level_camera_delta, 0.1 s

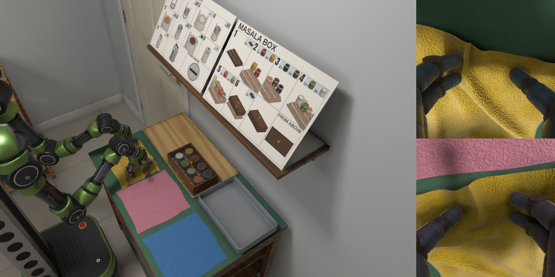R -339 1323 1034, -3 100 -1, -88 -3 -48, 51, tips 0 -35 145, 12 34 147, -12 34 147. L -436 1323 1183, -3 100 -2, 81 3 59, 52, tips 0 35 146, 12 -34 147, -12 -34 147. Base. Camera 1343, 0 72 69, 100 0 0

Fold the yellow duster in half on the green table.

R500505499500499499499t500500500i500500500m500500500 L500504499500500500499t500500500i500500500m500500500 B500500500
